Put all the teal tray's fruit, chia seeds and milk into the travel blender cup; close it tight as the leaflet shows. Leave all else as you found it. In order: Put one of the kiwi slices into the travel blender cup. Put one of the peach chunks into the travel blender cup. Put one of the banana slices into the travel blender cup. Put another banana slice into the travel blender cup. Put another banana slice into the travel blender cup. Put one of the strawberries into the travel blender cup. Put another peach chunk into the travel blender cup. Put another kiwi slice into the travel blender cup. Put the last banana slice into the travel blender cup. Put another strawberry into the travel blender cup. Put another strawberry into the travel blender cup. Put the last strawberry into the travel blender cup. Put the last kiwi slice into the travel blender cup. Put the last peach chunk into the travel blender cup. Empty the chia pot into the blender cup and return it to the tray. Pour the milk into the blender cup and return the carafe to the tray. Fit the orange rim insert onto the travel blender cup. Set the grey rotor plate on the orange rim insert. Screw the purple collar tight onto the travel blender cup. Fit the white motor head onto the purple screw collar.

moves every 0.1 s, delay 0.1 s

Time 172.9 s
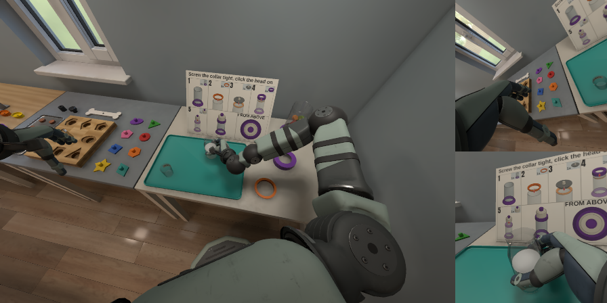C554 R482639354424558530536500593055t513503605i517570605m504571605r490569602e568573324 L399579302500600500535500406081t513510603i518411604m503411605r489410602e389530215 E480554

Rt501515500i500495500m500498500
Rt501522497i500491499m500494499
Rt501522497i500489499m500494499r500496500
Rt501522497i500486498m500493499
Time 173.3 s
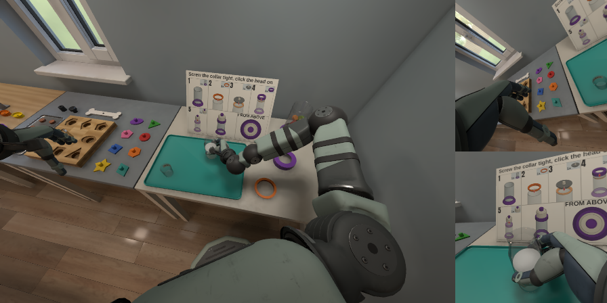C554 R482639354424558530536500593050t513508605i517570605m504572605r490569602e568573324 L399579302500600500535500406081t513510603i518411604m503411605r489410602e389530215 E480554

Rm500492499
hold
Rm500493499r500495499
hold
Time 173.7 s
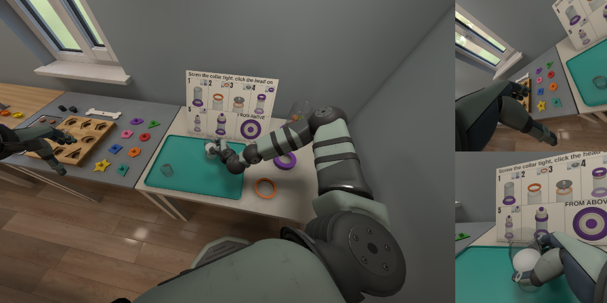C554 R482639354424558530536500593049t513508605i517569605m504571605r490568602e568573324 L399579302500600500535500406081t513510603i518411604m503411605r489410602e390530215 E480554

hold
hold
hold
R502500500t500523496
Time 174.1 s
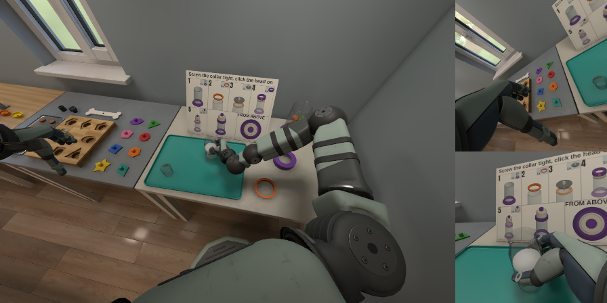C554 R482639354424558530536500593049t513508605i517569605m504570605r489568602e568573324 L399579302500600500535500406081t513510603i518411604m503411605r489410602e390530215 E480554

hold
hold
hold
R501492499
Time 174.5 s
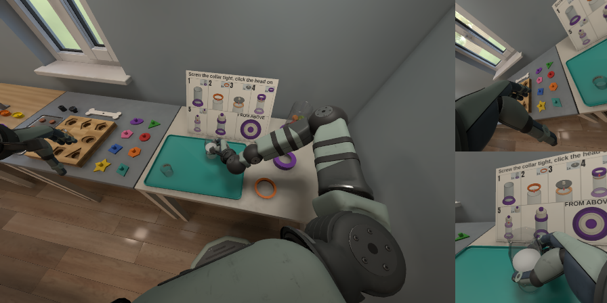C554 R482639354424558530536500593049t513508604i517569605m504570605r489568602e568573324 L399579302500600500535500406081t513510603i518411604m503411605r489410602e389530215 E480554

R502484499500500499500
R506474501500500498500
R512467503500500497500e519499494
R522463506501500496500t499522497r501496500e523491491
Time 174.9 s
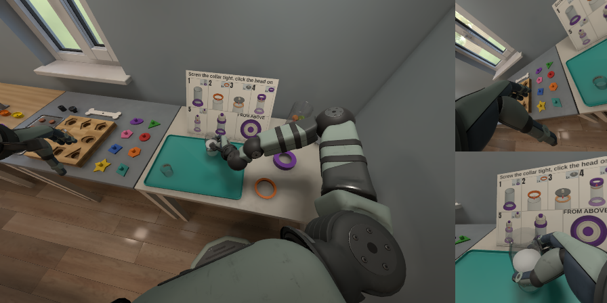C554 R484631354425559529536500593049t513508604i517569605m503570605r489568602e572573323 L399579301500600500535500406081t513510603i518411604m503411605r489410602e390530214 E480554

R529463508501500495500e525485489
R534467509500500495500
R538470511500500496500
R540474512500500497500
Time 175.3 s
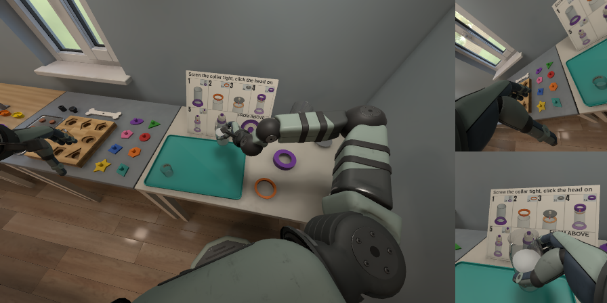C554 R497616358429564530536497593049t511508604i517569605m503571605r490569602e584568318 L399579301500600500535500406081t513510603i518411604m503411605r489410602e389530215 E480554

R542476512500499497500t502523497m500494499
R542478512500499497500
R542480512501500497500
R543481513501500497500
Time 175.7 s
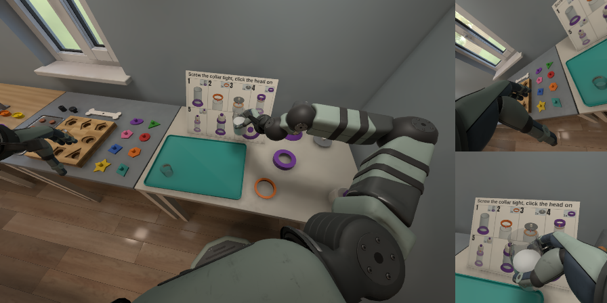C554 R515606364432567529535496593049t512508604i517568605m503571605r490568602e600565305 L399579302500600500535500406081t513510603i518411604m503411605r489410602e389530215 E480554

R542482513500500497500
R543483513500500497500
R544483512500500497500
R544484512500500497500
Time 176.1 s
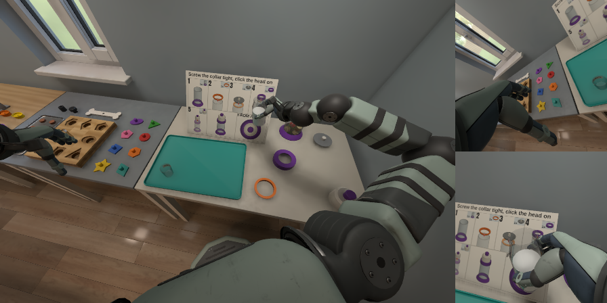C554 R535599370435570529535494593049t512508604i517568605m503571605r490568602e611568293 L399579302500600500535500406081t513510603i518411604m503411605r489410602e389530215 E480554

R543485512500500497500
R544485513501500497500
R544486513501500497500
R545487512500501496500
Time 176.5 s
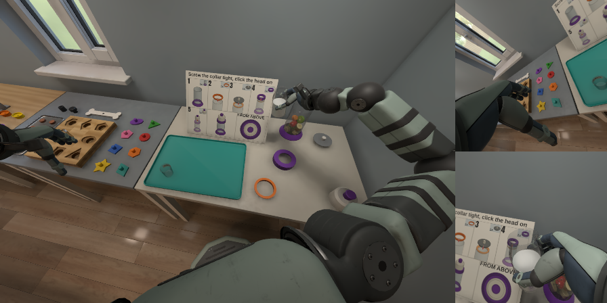C554 R554593376438573529534492594049t512508604i517568605m503571605r490568602e615571285 L399579302500600500535500406081t513510603i518411604m503411605r489410602e389530215 E480554

R545488512500501496500t503523497
R545490512500500496500
R545491512500500496500
R545493512500500496500
